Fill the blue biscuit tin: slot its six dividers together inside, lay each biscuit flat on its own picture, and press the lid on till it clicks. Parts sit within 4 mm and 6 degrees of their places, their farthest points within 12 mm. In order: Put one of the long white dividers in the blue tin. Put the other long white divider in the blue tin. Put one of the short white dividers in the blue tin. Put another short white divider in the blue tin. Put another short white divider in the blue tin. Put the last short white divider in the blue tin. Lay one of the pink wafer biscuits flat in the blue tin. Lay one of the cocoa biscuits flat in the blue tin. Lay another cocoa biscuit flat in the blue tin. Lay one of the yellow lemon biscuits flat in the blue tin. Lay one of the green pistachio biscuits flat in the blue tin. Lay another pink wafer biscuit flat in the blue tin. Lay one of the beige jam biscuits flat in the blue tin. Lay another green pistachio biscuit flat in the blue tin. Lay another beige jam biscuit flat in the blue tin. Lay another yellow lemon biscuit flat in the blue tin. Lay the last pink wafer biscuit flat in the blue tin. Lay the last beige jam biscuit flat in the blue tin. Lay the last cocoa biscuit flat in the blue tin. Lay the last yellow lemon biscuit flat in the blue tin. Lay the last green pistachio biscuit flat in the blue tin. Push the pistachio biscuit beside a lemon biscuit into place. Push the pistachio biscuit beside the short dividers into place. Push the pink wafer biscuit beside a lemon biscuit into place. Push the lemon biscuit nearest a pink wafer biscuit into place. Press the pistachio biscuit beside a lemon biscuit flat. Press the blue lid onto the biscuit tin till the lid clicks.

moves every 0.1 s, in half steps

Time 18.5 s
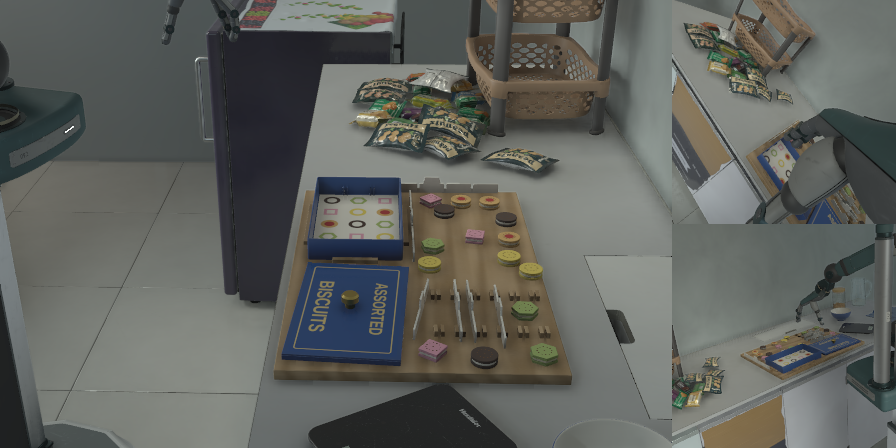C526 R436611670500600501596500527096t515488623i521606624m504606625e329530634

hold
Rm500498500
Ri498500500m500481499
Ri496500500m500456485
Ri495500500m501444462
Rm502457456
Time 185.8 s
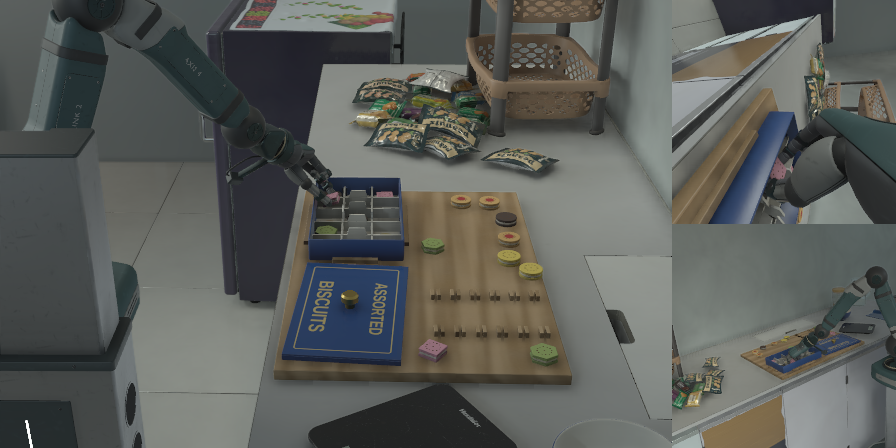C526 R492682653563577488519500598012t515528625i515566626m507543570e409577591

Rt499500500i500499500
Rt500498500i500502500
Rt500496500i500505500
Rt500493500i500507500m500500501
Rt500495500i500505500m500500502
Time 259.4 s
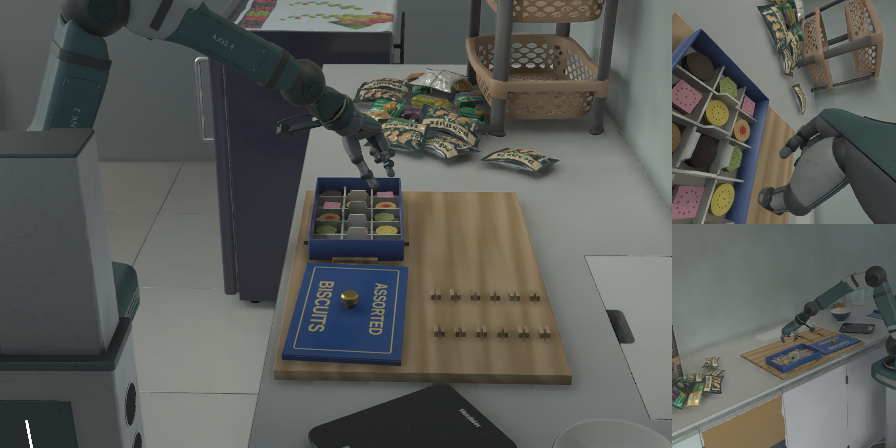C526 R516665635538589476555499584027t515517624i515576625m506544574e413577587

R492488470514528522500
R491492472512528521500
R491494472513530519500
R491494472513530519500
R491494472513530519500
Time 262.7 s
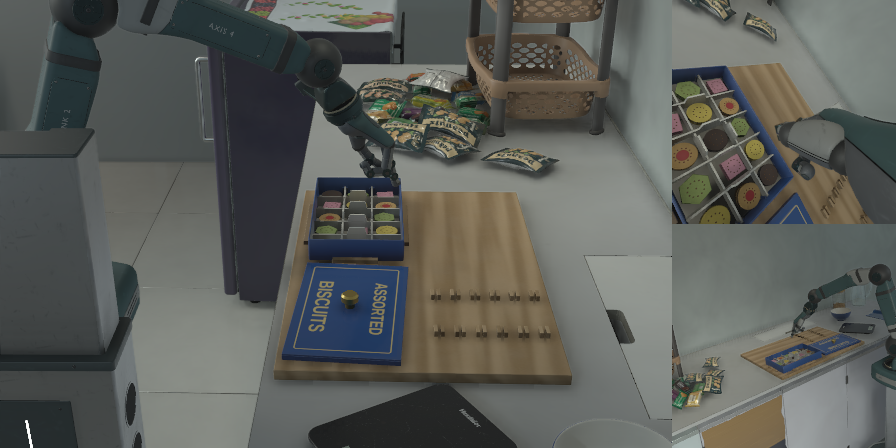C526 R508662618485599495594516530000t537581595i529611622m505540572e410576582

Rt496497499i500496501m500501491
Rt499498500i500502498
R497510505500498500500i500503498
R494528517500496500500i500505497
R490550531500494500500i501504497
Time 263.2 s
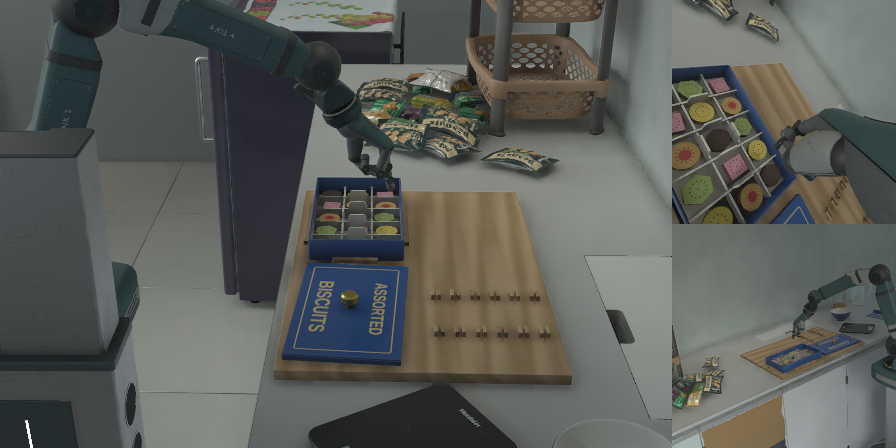C526 R508664619485599495594516532000t533578595i528606624m505541564e411576583

R489566543500490500500i501504497
R488570539500490500500i501504497
R493564523i501504497
R496552509i500504497
R498538504i500504497
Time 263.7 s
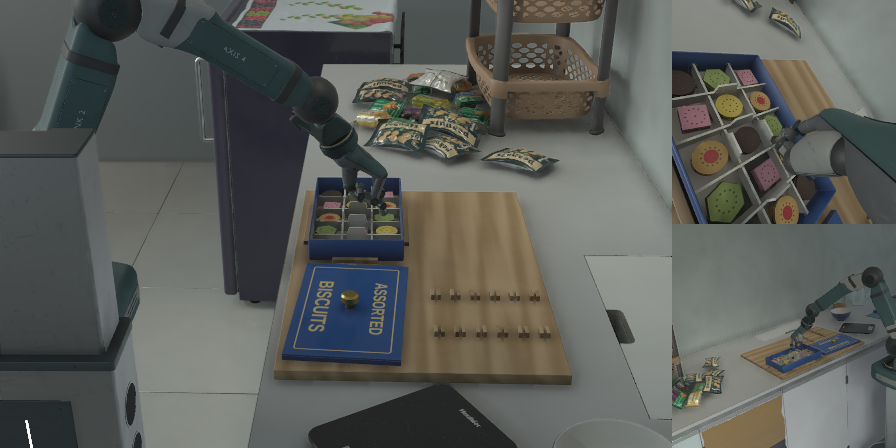C526 R506680626485599494592516537000t533578595i528606624m505541564e418579587

R499524502i500504497
Ri501504497
R497502501i501504497
R495502502i501505496
R493502501
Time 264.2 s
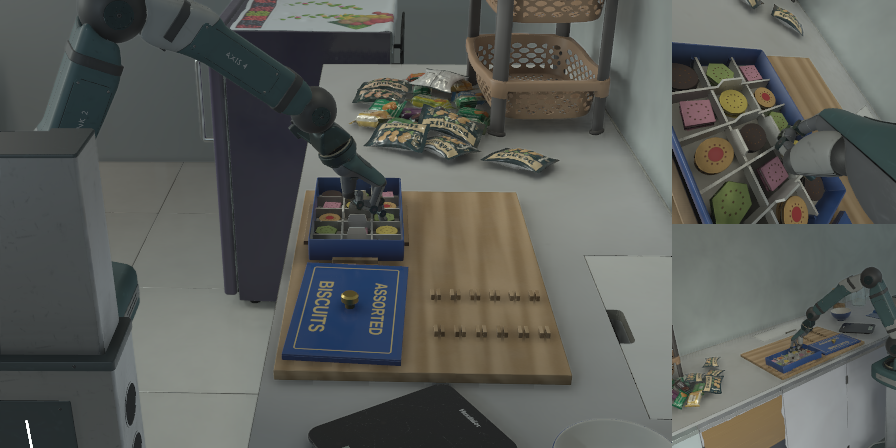C526 R505683626486599495592515537000t533578595i528608624m505541564e418579587

R493500501499498502500i501504496
R496500503i501502497
R505500504i501501499
R509500504i500499501
R513500506i499497502
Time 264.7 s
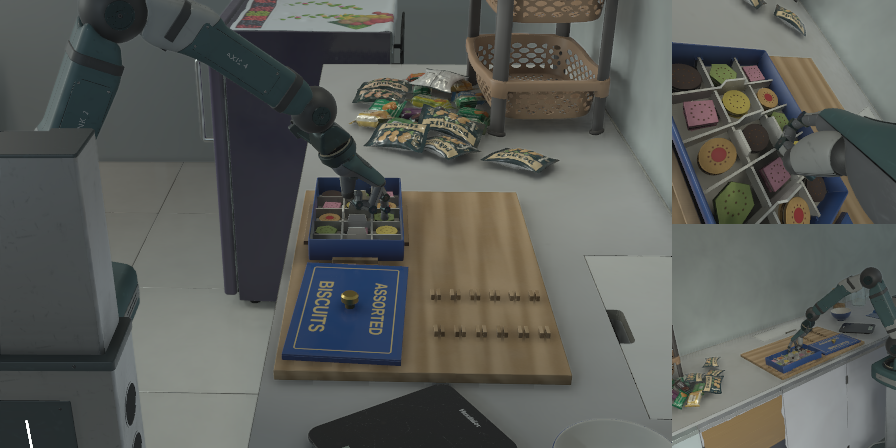C526 R505683627485599494591516537000t533578595i529611620m505541564e419579587

R513498506i499499501
R511500505i499498501
R511500505i500499501
R511500505i500500501
R509502504
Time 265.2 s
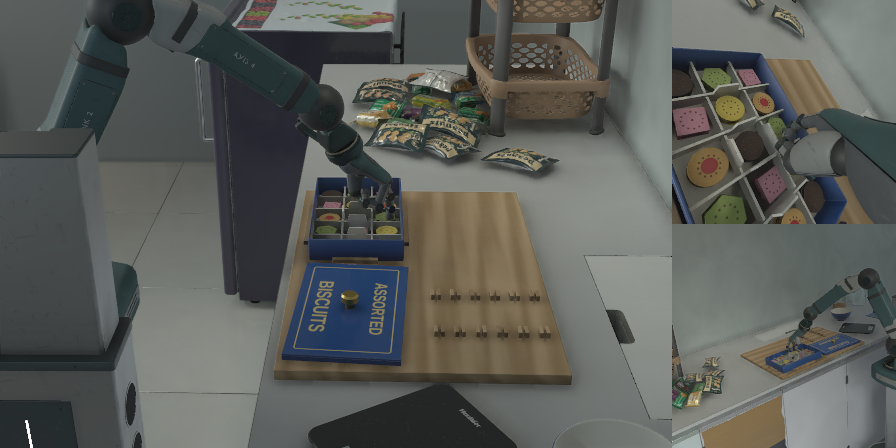C526 R508683628485599494591516537000t533578595i528609622m505541564e421580588

Ri501501500
R501502498
R501502494i501501499
R500500491500502500500
R501500489
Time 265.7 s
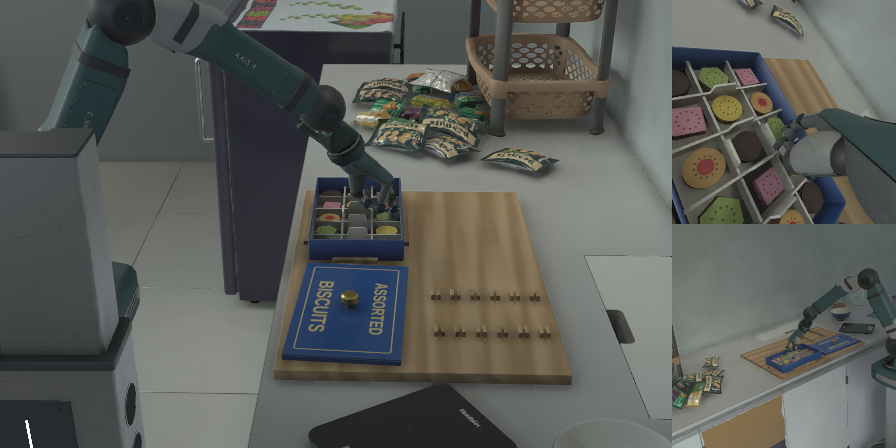C526 R509683628486599494592516537000t533578595i530610621m505541564e421580588

R500500491
Ri499500500
R501490498
R500470500
R498456499
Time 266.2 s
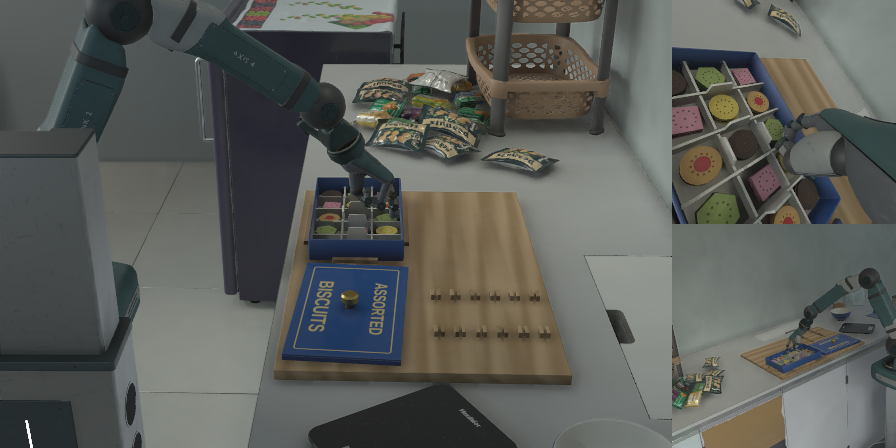C526 R509682627486599494592516537000t533578595i529610621m505541564e420580587

R496456500
R497468501
R499484502
R500496500
hold
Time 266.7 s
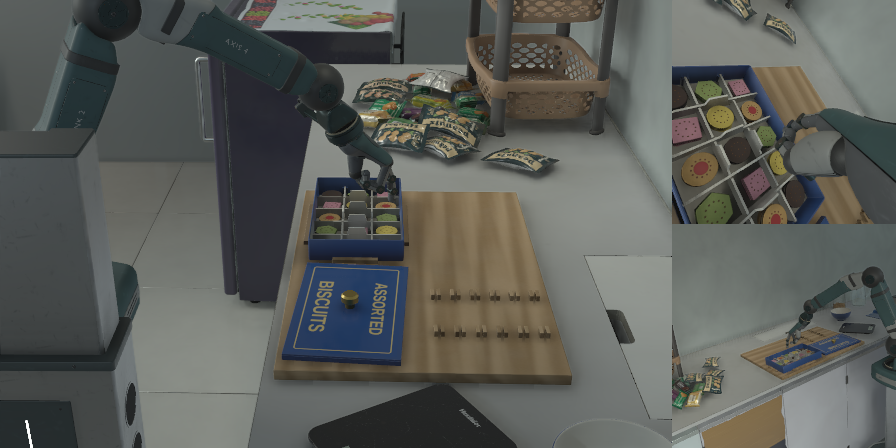C526 R508674627485599494592516537000t533578595i529610621m505541564e417578586

hold
R493506519500496500500
R489514537500492500500
R490530535500492500500
R493542519
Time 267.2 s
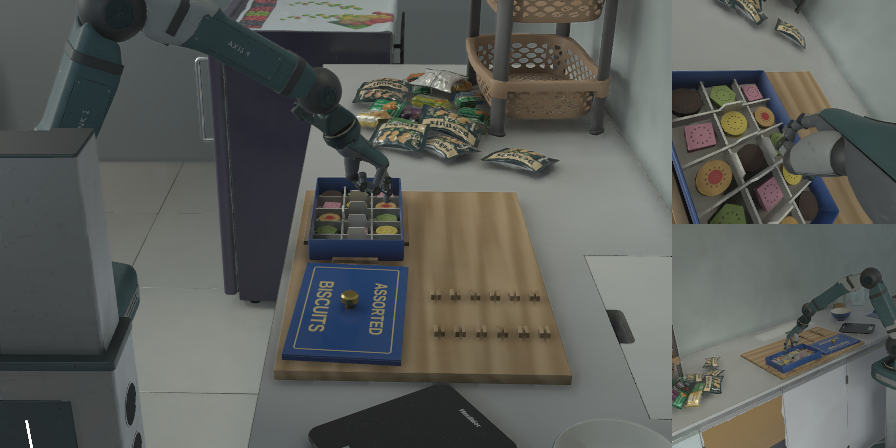C526 R507677632486599493590516540000t533578595i529610621m505541564e418579588

R497540507500498500500
R498528504
R499514502
hold
R504500497
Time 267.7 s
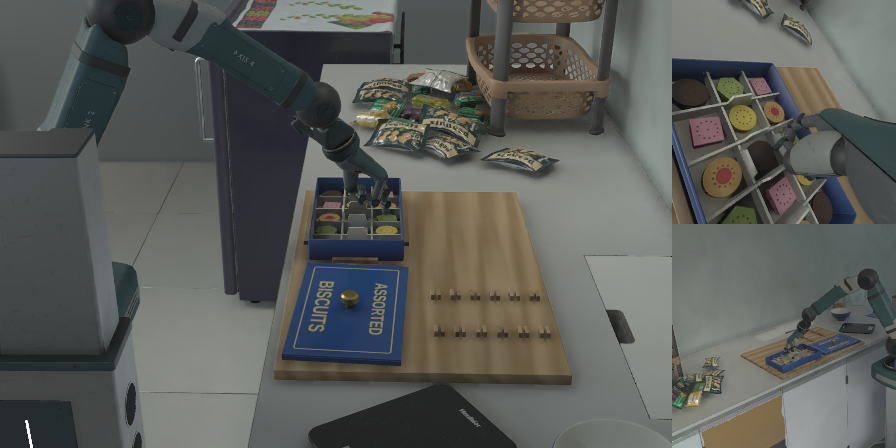C526 R506683633486599493590516541000t533578595i529610621m505541564e421580590

R507500494500502500500
R510500493i500499501
R508500493500502500500
R501500494
R494500495
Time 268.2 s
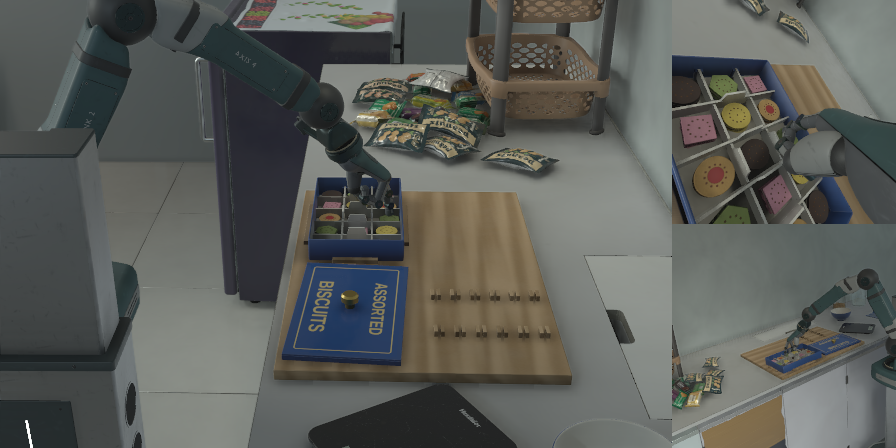C526 R508683631486599494590516540000t533578595i529610622m505541564e421581589

R489500495
R487500494
R487500494
R489500495
R489502495
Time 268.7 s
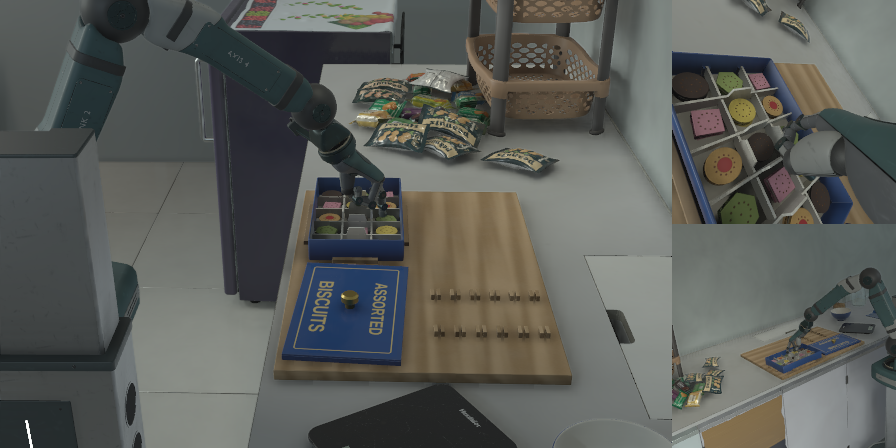C526 R505683630486599494590515540000t533578595i529610622m505541564e419580588

R489502495
R493500497i500500499
hold
R501500503
R501500507
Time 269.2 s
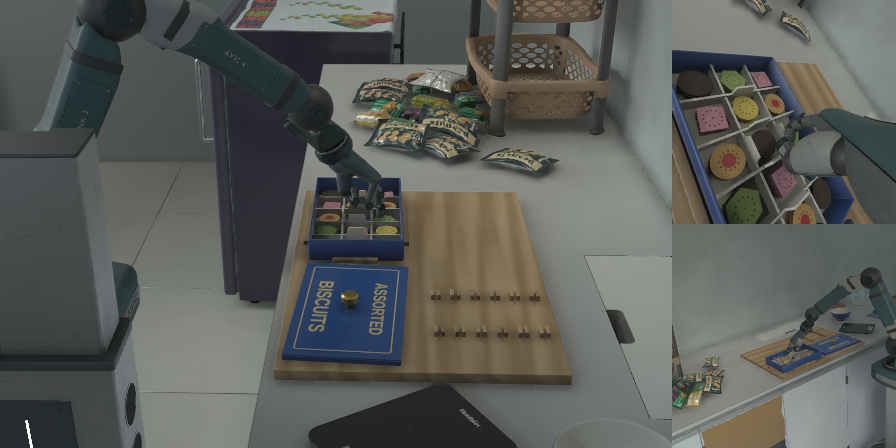C526 R503683630486599494590516540000t533578595i529610621m505541564e418579588

R500500509500498500500i500500501
R500500509
Ri500499501
R501498503
R500484500
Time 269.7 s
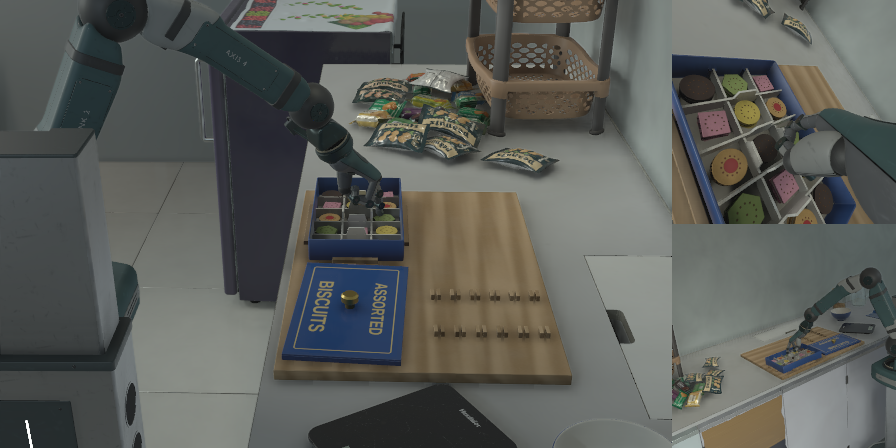C526 R504683631486599494590516541000t533578595i529610622m505541564e418579589

R501468498
R509460491500502500500
R517462482500506500500
R524472478500506500500
R521484479500506500500
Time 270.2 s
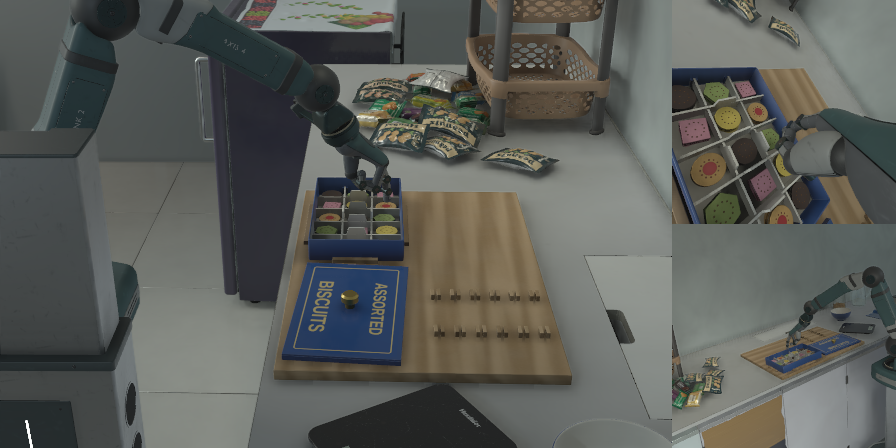C526 R507674628486599494591515538000t533578595i529609622m505541564e416578587

R513494486
hold
hold
hold
R487506518500496500500
R476514533500492500500
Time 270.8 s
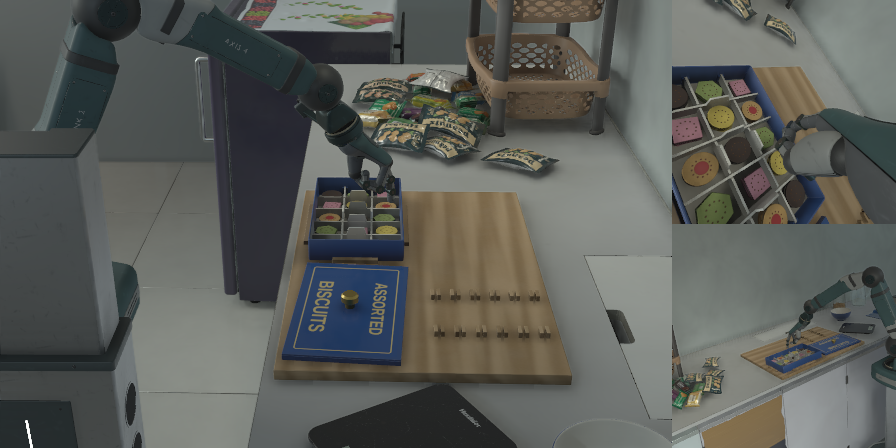C526 R508674627486599494592515537000t533578595i529609622m505541564e417578587

R476528533500492500500
R486540520500494500500
R493540510
R496530503
R500514500
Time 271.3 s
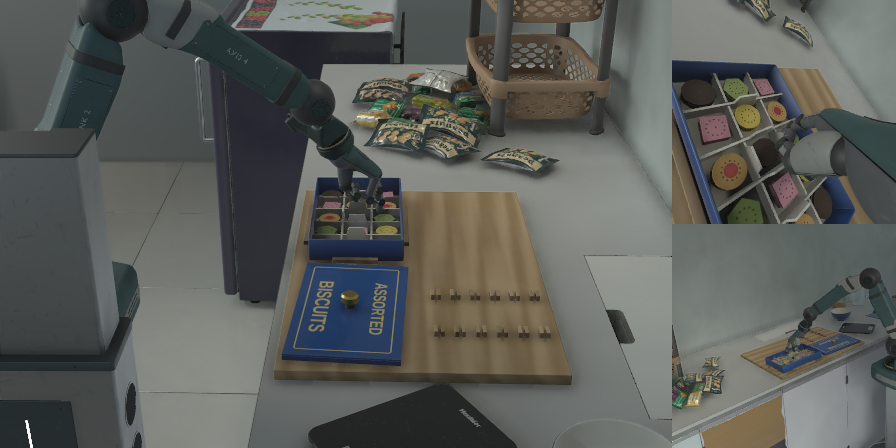C526 R504682632486599493590516542000t533578595i529609622m505541564e419579589

hold
R504502497
R505500494500502500500
R507500490i500501499
R507500490499502502500
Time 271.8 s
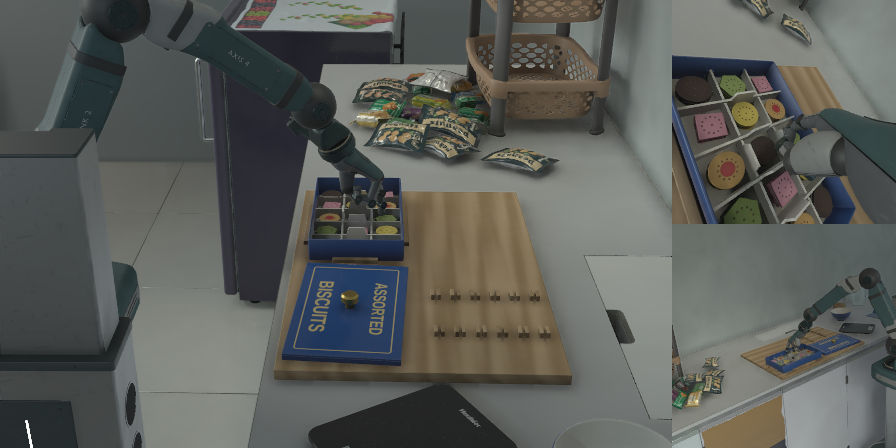C526 R505683631486599494590515541000t533578595i529609622m505541564e419580589

R502502492499502502500
R496500494500502500500
R494500495
R494500495i499499501
R495500496
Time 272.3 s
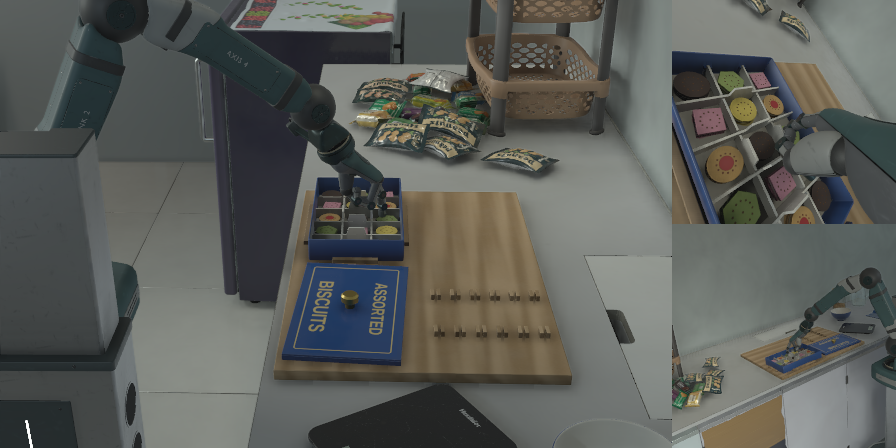C526 R504683630486599494590516540000t533578595i529611621m505541564e419579588

Ri500499501
R501500503
R501500507
R500500509500498500500
R500500509
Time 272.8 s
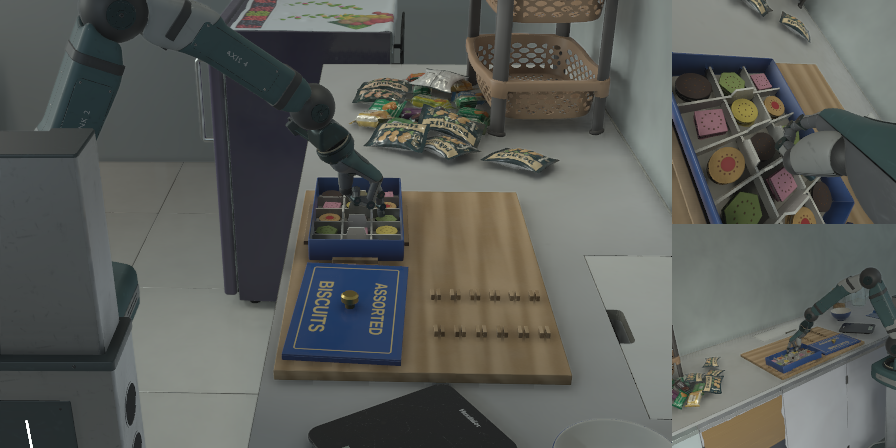C526 R504683631486599494590516540000t533578595i529610622m505541564e419579588

hold
R501498503
R500486500
R501470498
R509460491500502500500
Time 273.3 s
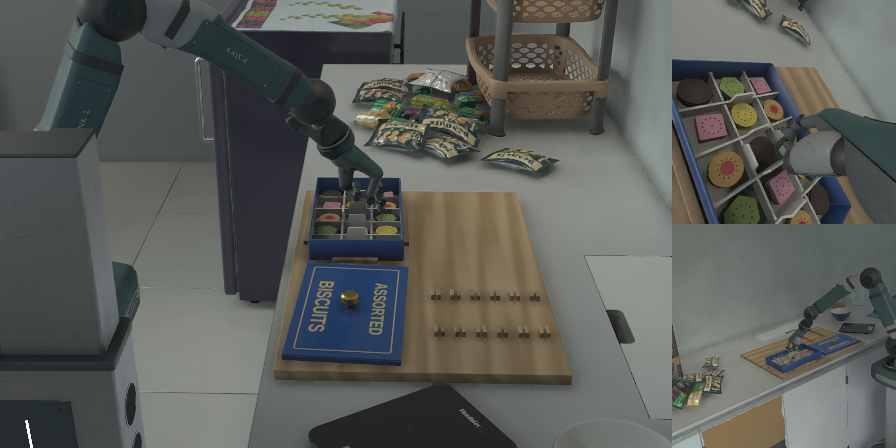C526 R504680631486599494590516541000t533578595i529610622m505541564e418579588

R516460481500504500500
R519472478500506500500
R518484480500506500500
R513494486
hold
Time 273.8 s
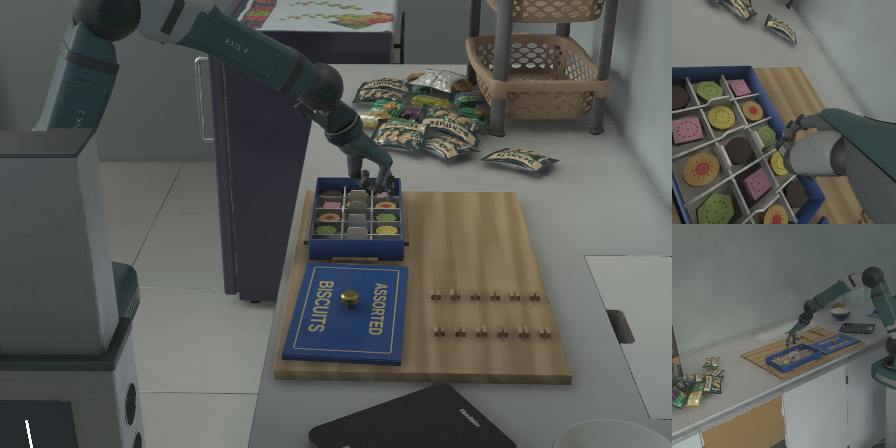C526 R508674627486599494592516537000t533578595i529610622m505541564e417578586

hold
hold
R480502486500502500500
R457504473
R435506459500504500500
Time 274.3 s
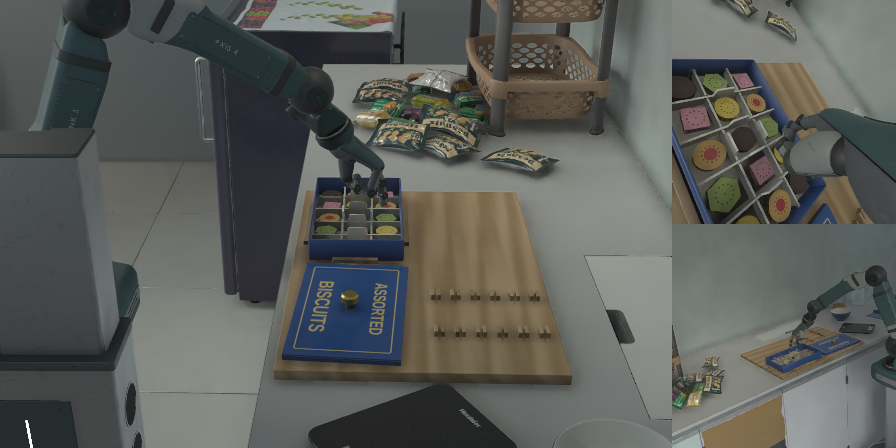C526 R504674624486599494592516536000t533578595i529610622m505541564e414577585

R427510453500504500500
R444524463
R470536479499502502500
R491540491
R497532496
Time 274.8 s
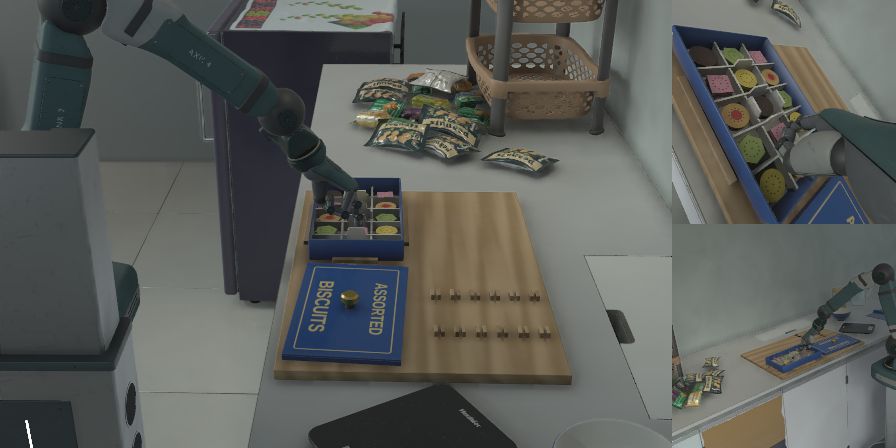C526 R493682617485599495593516534000t533578595i529610622m505541564e406575581

R498516499
hold
R499502502
R495502502500498500500
Ri500500499
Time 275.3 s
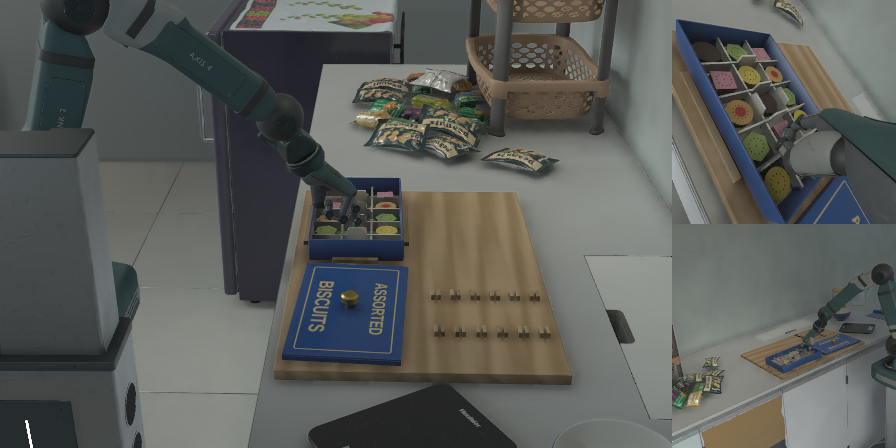C526 R492683617485599494593516534000t533578595i529610621m505541564e407575582

R497496501
R499476502
R503456499
R509452491500504500500i500500501
R517464483500506500500
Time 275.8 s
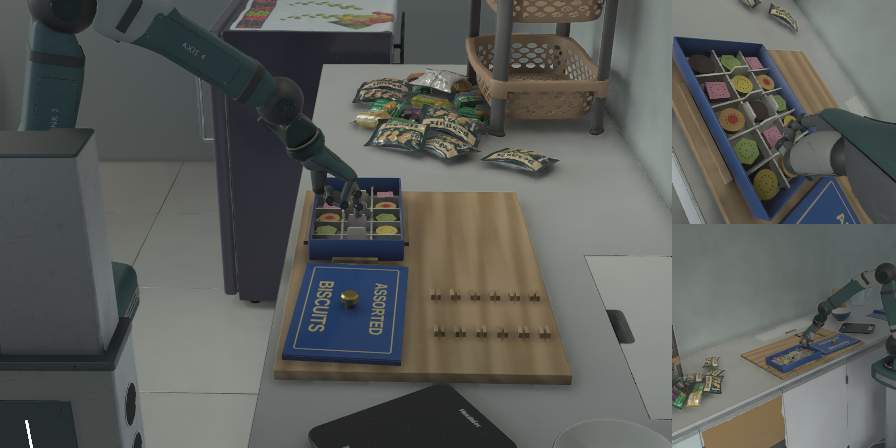C526 R493675616485599495593516533000t533578595i529610621m505541564e404574580

R515482487
hold
hold
hold
R495502482500504500500
R489506466500508500500
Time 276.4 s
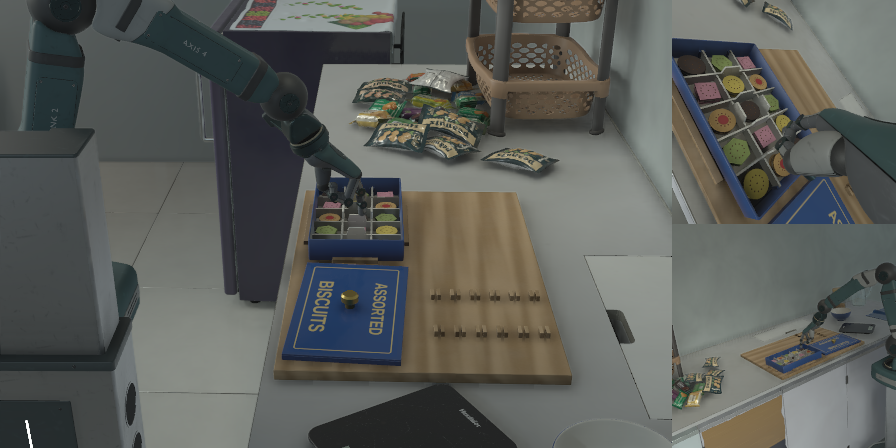C526 R494674615485599495593516532000t533578595i529610622m505541564e403574580

R484512453500510500500
R484518449500512500500
R490528464
R496536485
R502534496
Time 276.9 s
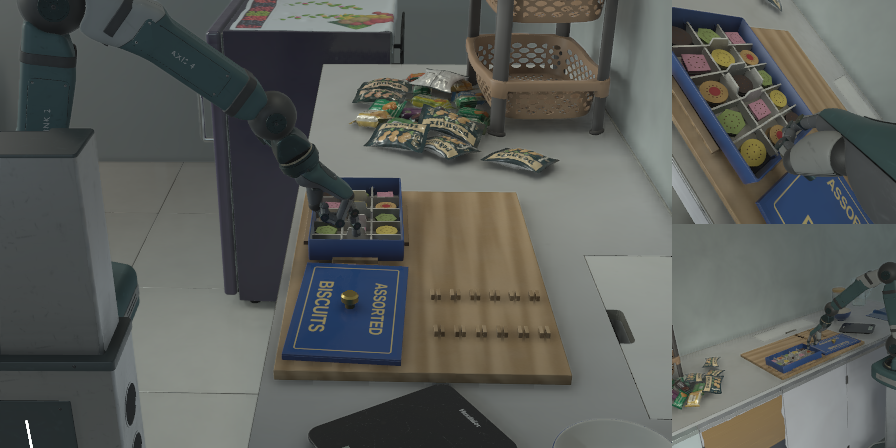C526 R491680605485599496596516524000t533578595i529610622m505541564e401574578

R501524498
R501512498
R500504500
R498502504i500501499
R497500507500498500500
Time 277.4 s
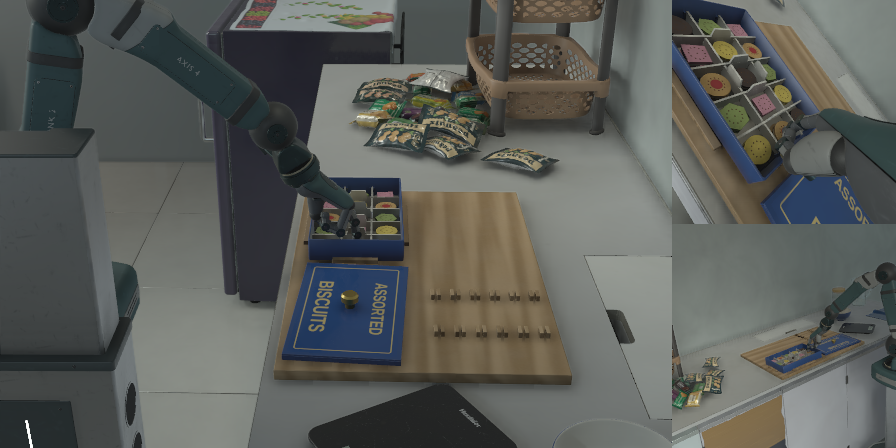C526 R491683605485599496596516524000t533578595i529610622m505541564e404574579

hold
R499496502i500499500
R500476500
R501456498
R509454491500504500500
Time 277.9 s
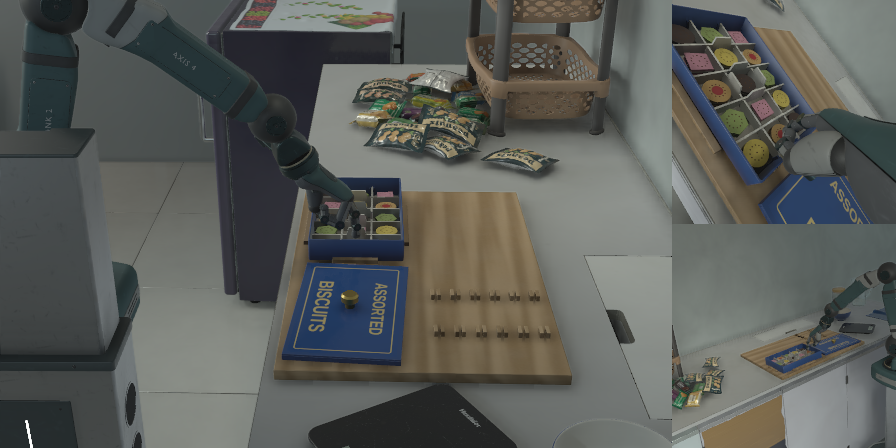C526 R491679606485599496596516525000t533578595i529610621m505541564e401574578

R517464483500506500500
R513480486
R505494494
R501500498
hold
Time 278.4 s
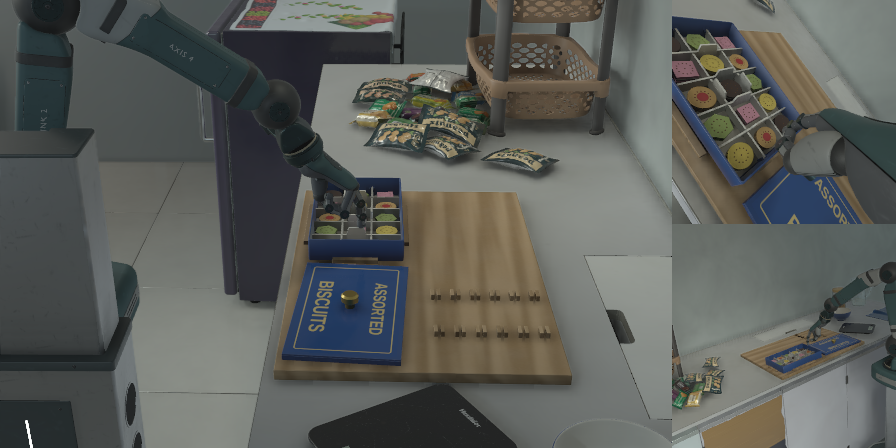C526 R493674603485599496596516523000t533578595i529610621m505541564e399574578

R497500501
R481502513500496500500
R459504527500490500500
R437508541500484500500
R429510548500482500500
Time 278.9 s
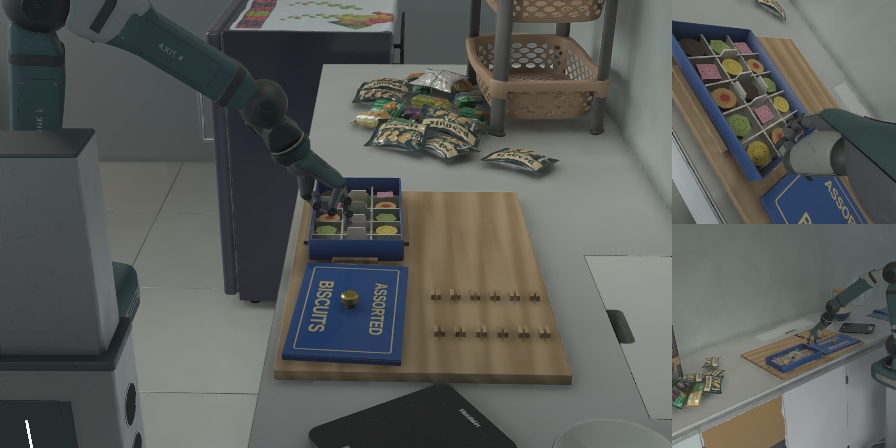C526 R486675608485599495595515529000t533578595i529610621m505541564e394573577

R445524538500486500500
R468536525500492500500
R488540512
R497530507
R498516504
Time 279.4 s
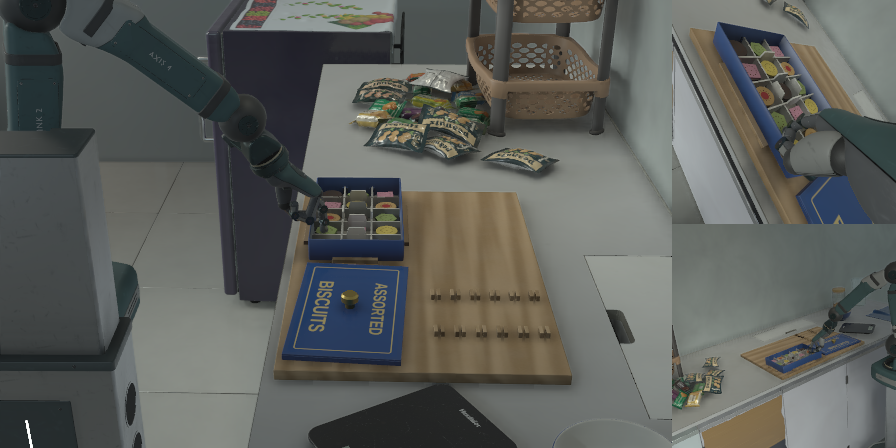C526 R478682613486599494592515536000t533578595i529610621m505541564e394573577

R499506502
R505500503500500500500
R509500504
R513500506
R510500507
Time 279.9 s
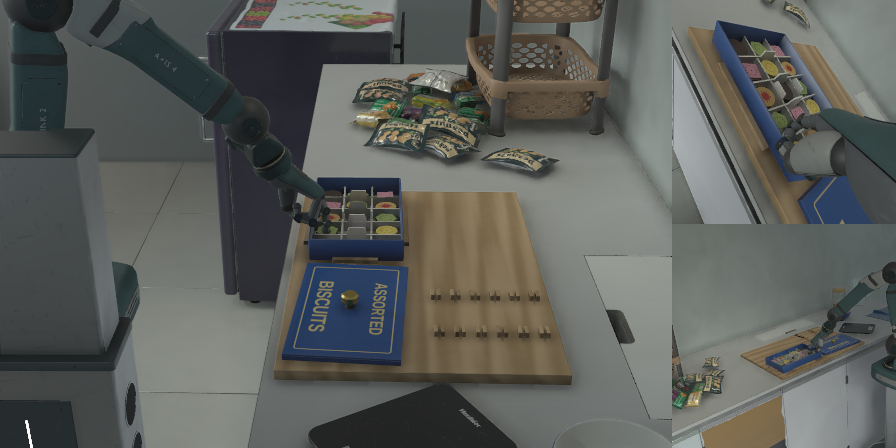C526 R479683614486599494592515536000t533578595i529610621m505541564e396573578

R504500506500498500500
R495500506
R490500507500498500500
R489500506500496500500i500499501
R489500506i500500501
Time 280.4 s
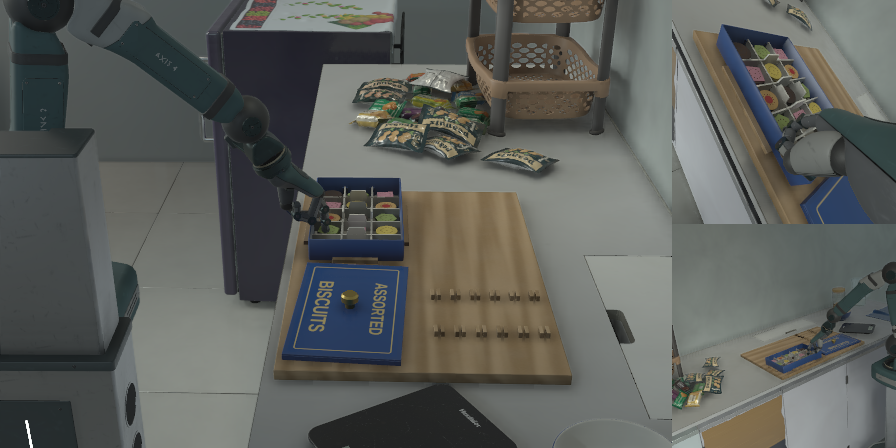C526 R479683616486599494591515537000t533578595i529610621m505541564e396573578

R489500506
R493500506499498502500
R497500501i500501499
R499502497500500500500
R499502493500502500500i501501499
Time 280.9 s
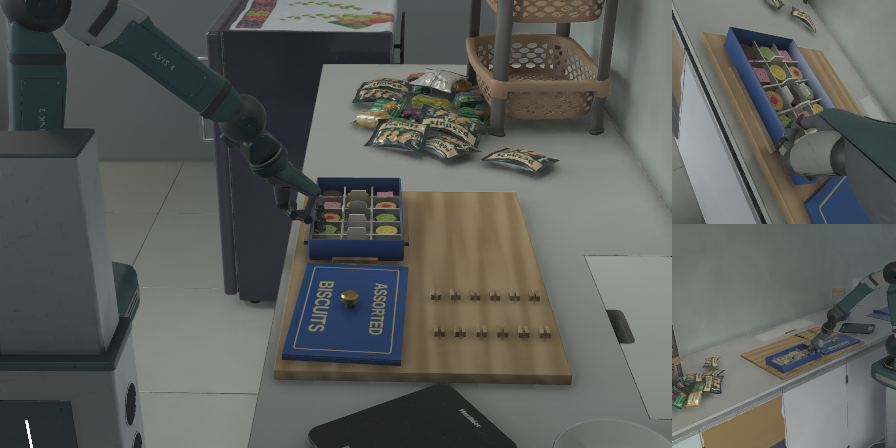C526 R477683616486599494591516539000t533578595i529611621m505541564e395573578

R500500491500502500500i500499500
R500500491500502500500
R500500496500502500500
R499498497
R501486498
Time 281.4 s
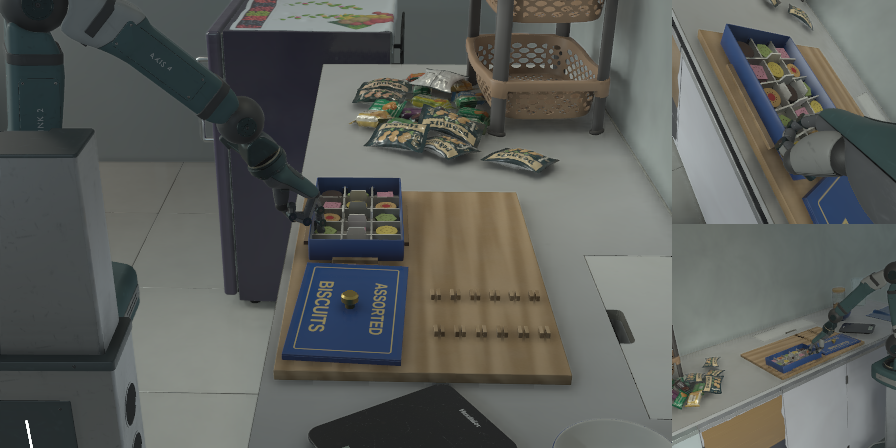C526 R477683615486599494592515537000t533578595i529610621m505541564e394573577

R503472499
R509460500
R517460501500502500500
R524470500
R524484500500502500500
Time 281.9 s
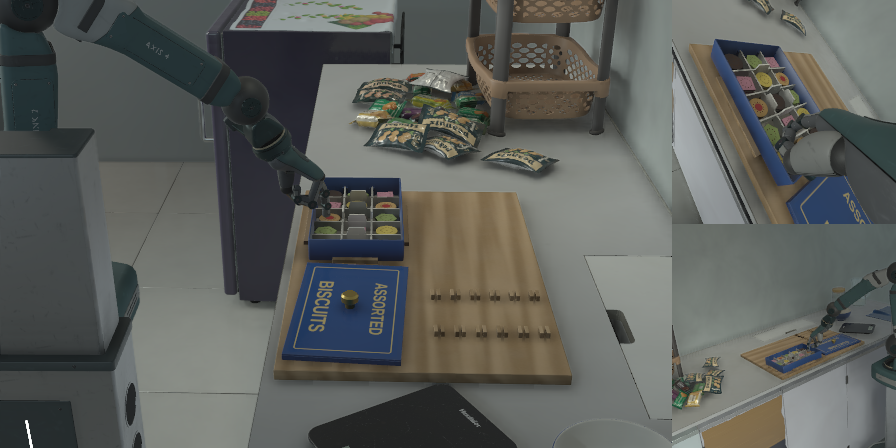C526 R479675615486599494592515536000t533578595i529610621m505541564e392573576

R515494500
hold
hold
hold
R494506517500496500500
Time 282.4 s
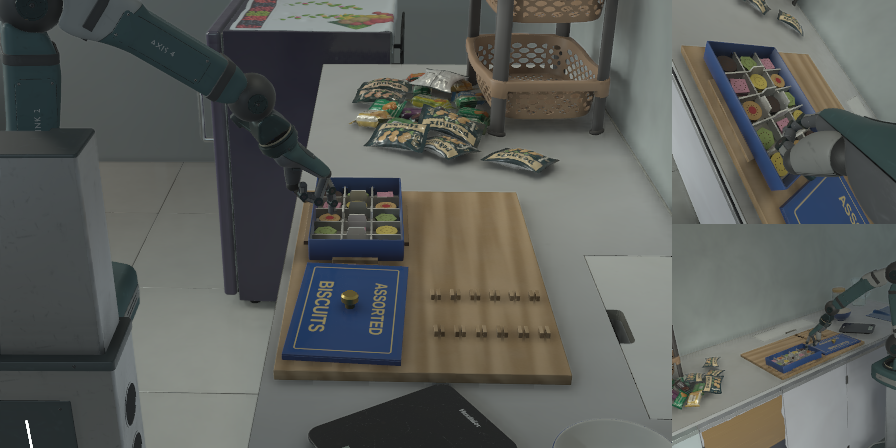C526 R482674615486599494592515536000t533578595i529610621m505541564e393573577

R489516532500490500500
R490530531
R497542516500496500500
R499538506
R498528504
